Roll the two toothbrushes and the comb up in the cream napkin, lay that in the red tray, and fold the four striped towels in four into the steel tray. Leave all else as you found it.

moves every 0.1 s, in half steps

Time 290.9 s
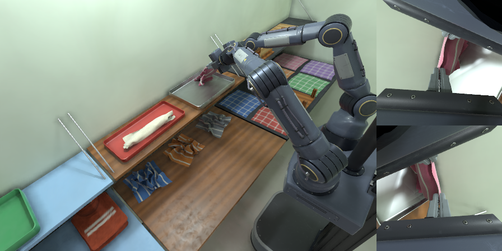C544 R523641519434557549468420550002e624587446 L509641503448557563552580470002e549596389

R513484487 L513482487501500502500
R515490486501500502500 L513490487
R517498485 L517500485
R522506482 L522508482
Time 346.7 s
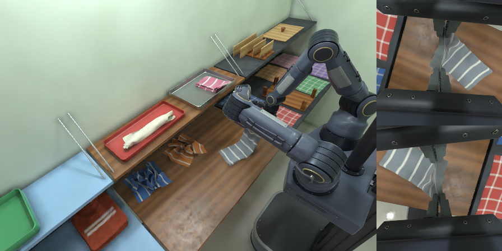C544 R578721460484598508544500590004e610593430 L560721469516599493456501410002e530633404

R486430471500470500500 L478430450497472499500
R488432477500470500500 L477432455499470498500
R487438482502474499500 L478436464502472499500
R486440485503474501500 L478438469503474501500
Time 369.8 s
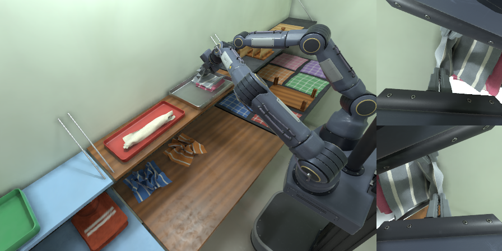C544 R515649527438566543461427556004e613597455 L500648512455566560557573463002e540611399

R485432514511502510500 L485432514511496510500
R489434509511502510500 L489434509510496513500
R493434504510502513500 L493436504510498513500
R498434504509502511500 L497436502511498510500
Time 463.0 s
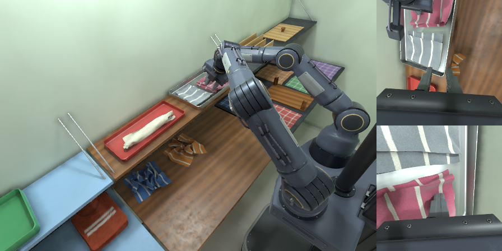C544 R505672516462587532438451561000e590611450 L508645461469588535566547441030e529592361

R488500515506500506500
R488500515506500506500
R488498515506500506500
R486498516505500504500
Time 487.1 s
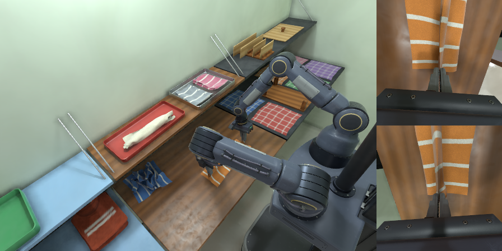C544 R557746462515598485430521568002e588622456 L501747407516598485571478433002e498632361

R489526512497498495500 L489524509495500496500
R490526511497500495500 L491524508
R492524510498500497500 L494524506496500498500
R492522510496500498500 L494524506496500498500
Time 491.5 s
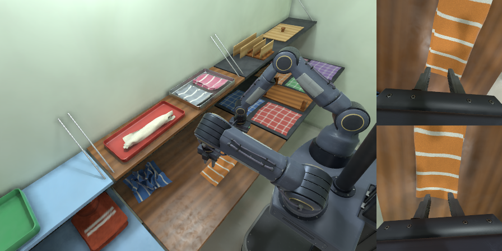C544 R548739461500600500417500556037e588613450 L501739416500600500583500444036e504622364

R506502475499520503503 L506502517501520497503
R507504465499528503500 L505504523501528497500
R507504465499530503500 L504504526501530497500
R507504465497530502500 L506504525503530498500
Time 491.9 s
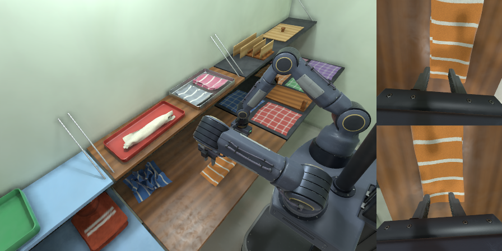C544 R549740454498600499429499571040e585612445 L502740421502600500571499429039e503625365

R505504466497530502500 L508504524503530498500
R504504469499530503500 L507504522502530499500
R503504467499530503500 L507504522501530497500
R503504470498530504500 L508504521502530496500
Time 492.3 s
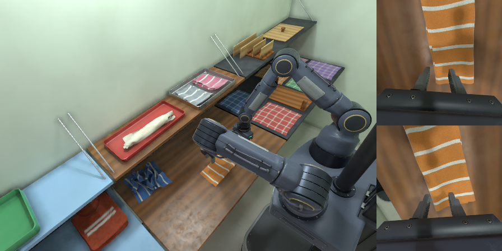C544 R549741448496600499447499585040e583611441 L503741426504600501554499416039e502629367

R503506470498530504500 L511504521503532498500
R501504471499530503500 L510506520502530499500
R499504472498530501500 L510504520502530499500
R497506476497530502500 L511506517502530496500
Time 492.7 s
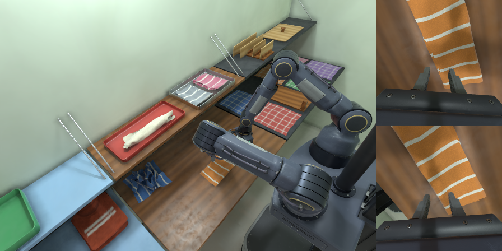C544 R549742442494600499466499594040e581611436 L505743430506600501534499406039e501634369

R495506477498530504500 L511504517502530496500
R493506478499530503500 L512506516501530497500
R490504480499530503500 L514504515502530499500
R489506483499532503500 L516506514502530499500
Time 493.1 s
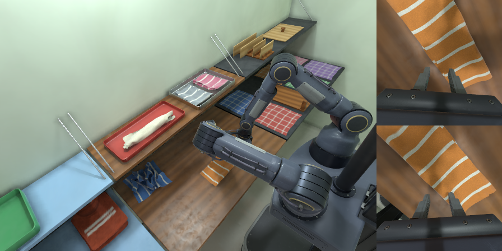C544 R547744438491600499487500599040e578611431 L508744434509600501513500401039e501637371

R488504484499532503500 L516504514501530497500
R487504482500530504500 L516504514501532497500
R485504483500530504500 L518504514501532497500
R485506483502530503500 L521504515499530498500
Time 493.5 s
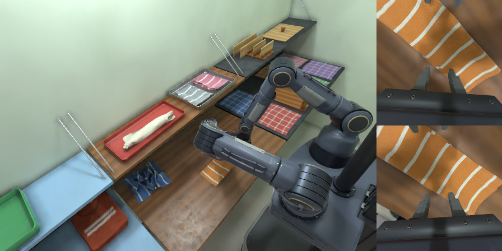C544 R543745435489599502510499599040e575613425 L511745436511599499490500401039e502641373

R482504483502532503500 L521504515498532497500
R483504480502532503500 L522506512498532497500
R482504483499532503500 L522506512501532497500e504524514
R485506483499530503500 L522504512501530497500e504524514
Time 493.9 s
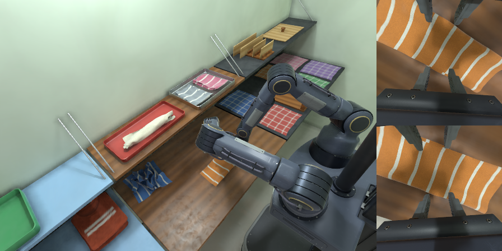C544 R539746432488599505532499595040e572614417 L515747439512599495468500405039e503645377

R485506483502532503500 L519504512499532498500
R486506485502532503500 L519506512499532498500
R487506487502530503500 L518506510499530498500
R489508490500532504500 L515508509498532497500
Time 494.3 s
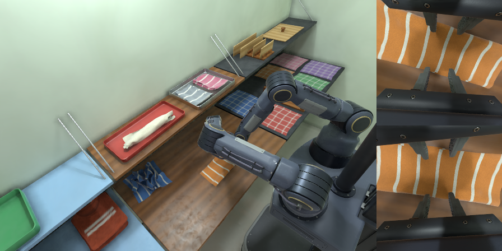C544 R536748429488599509552499585040e569617408 L518748442512599492448499415039e505648380

R492508491500532504500 L511508507498532497500
R493508493502532503500 L509508504501532497500
R495508496501530502500 L508508502501530497500
R499512498501522502500e493520474 L504512500499522498500
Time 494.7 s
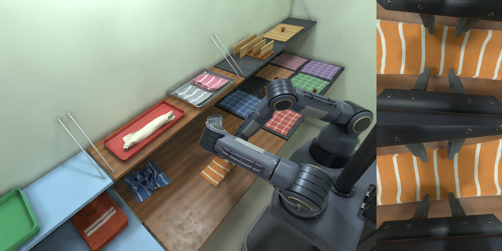C544 R535750428488599512570500571040e568620401 L520750442512599488430500429039e506651382

R502516499e493518488 L504516500
R502518499e492518498 L504518500
R502520499 L502518499
R503524501 L502524499
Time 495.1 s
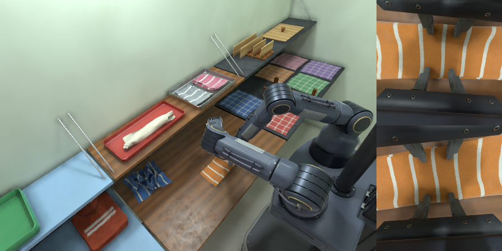C544 R535754427488598513572500570040e566624400 L520754442512598487429500430039e507654384

R503526501 L502526499
R502518499 L502518499
R502508499 L502508499
hold
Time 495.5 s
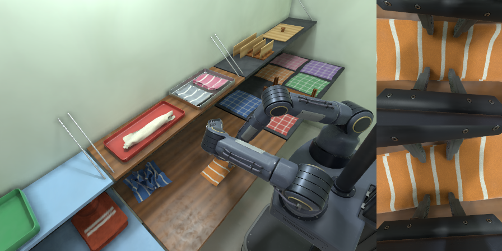C544 R535757428488598513572500570039e565627401 L520757442512598488429500430039e507657384

hold
R502502499500500500493 L502502499500500500493
hold
hold
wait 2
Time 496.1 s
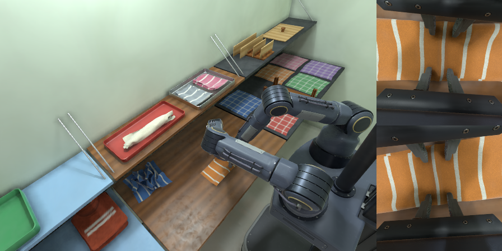C544 R535757427488598513572500570033e565627401 L520757443512598488429500430033e507657384

R503502501500500500493 L502504499500500500493
hold
R503502501500500500493 L502502499500500500493
hold
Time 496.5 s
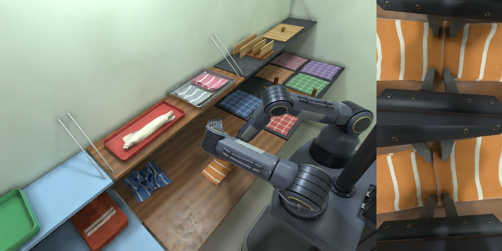C544 R534757427488598513572500570020e565627401 L520757443512598488429500430020e507657384

R503502501500500500493 L502504499500500500493
hold
R504502500500500500495 L502502499500500500495
hold
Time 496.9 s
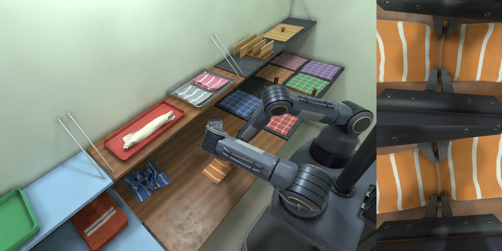C544 R534757427487598513572500570007e565627401 L520757443512598488429500430007e507657384

R504502500500500500497 L502504499500500500497
hold
R502502499499500498497 L502502499500500500497
hold
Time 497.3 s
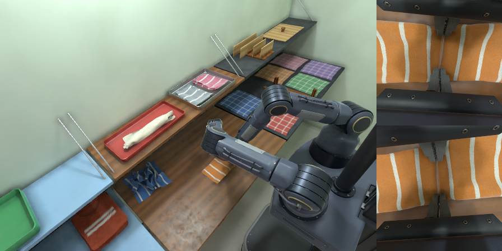C544 R534757428488598512572500570002e565627401 L520757443513598488429500430003e507657384

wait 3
R503500498 L502500499
R503496498 L502498499
R503490498 L502492499
R504486500 L503486498
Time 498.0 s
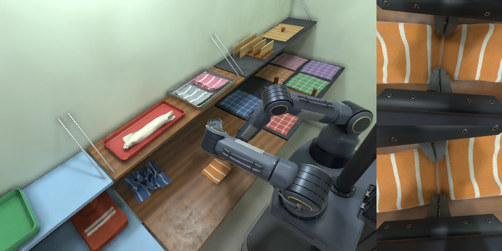C544 R535756427488599512572500570002e565626401 L520756443513598488429500430003e507656384

R503482498 L503482498
R503480498 L503480498
R503478498501496502500 L503478498500496500500
R506476499500492500500 L504474495500492500500
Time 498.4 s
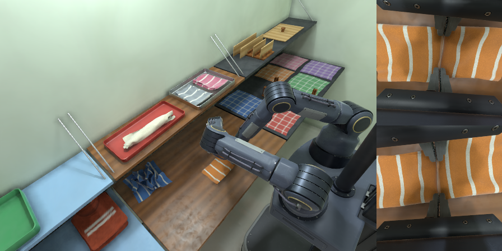C544 R535752427487598512570500571002e567623400 L520752442513598488430500429003e507653383

R508470497500490500500 L505470492500492500500
R511466498500490500500 L505464492500492500500
R511460495500490500500 L507460489500490500500e491474482
R513460494502492499500 L507460489500490500500e492474484
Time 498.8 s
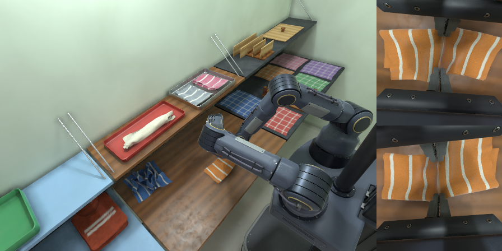C544 R537745427487598511565500576002e570616401 L521745440514598489435501424003e505648380

R510474496502494499500 L505474492e495484489
L503488498498498501500e500498500
L502500499e501504502
hold
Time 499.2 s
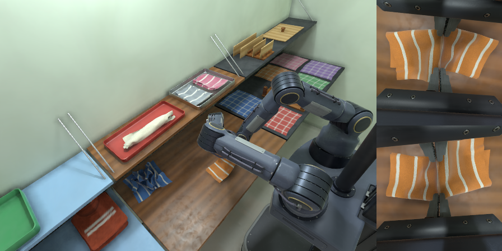C544 R538743426487598512564499577002e572614400 L521743440514598489436500423003e505646379

hold
hold
L503500501500500500528
L504502502
L508504505500500500540
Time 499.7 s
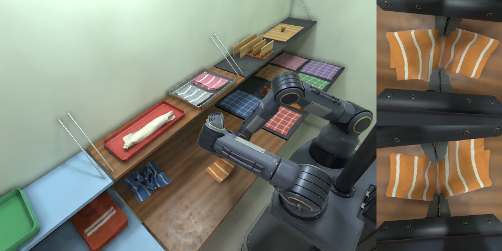C544 R537743426487598512564499577002e572614400 L522743440514598489436500423003e505646379

L511506507501500502540
L514508510501500502540
L510506505500500500540
L506504501500500500527
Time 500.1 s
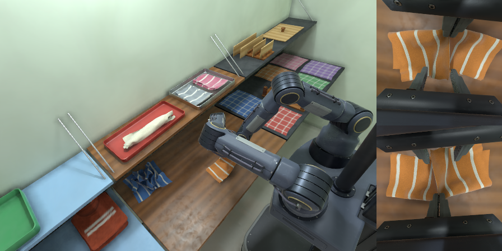C544 R538743426487598512564499577002e572614400 L524745441513598489436500423057e506647381

hold
hold
L502498499
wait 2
L502514499500500500497
L501530497
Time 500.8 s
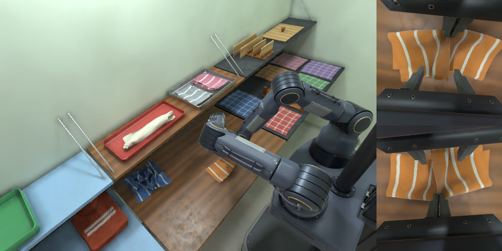C544 R538743426487598512564499577002e572614400 L524746441513599489436500423064e506648381

L501540497
L501536497500500500497
L502522499
L502508499
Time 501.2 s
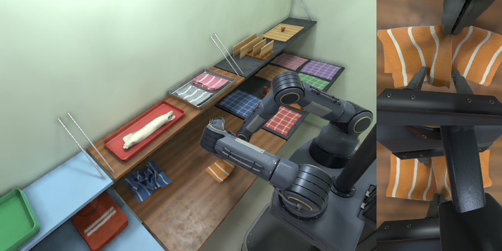C544 R537743426487598512564499577002e572614400 L523753441514598489436500423058e506652382

L502500499
hold
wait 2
R498522501 L495472503
R495544503 L488448507500500500496
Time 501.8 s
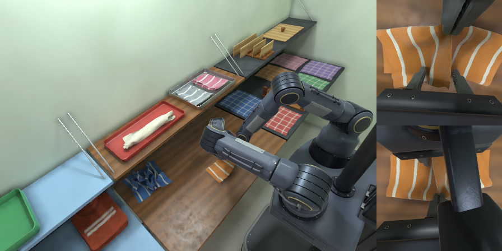C544 R537744426487598512564499577002e571615400 L523752441514598489436500423058e506652382

R494550506 L484440505
R493536504 L489454497500500500492
R498524501 L489464490
R500514500499500503511 L488474484500500500488
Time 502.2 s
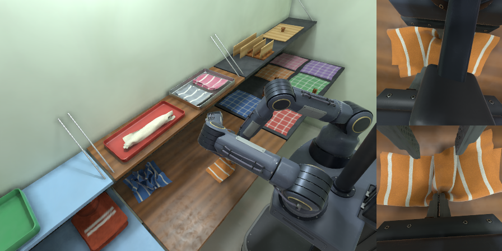C544 R536753427487599511564499577002e567622403 L520742441514598489436500423050e505645380

R501506502 L483484477
R501502502500500500524 L482496471500500500488
L479500463e480500468
L481502458500500500487
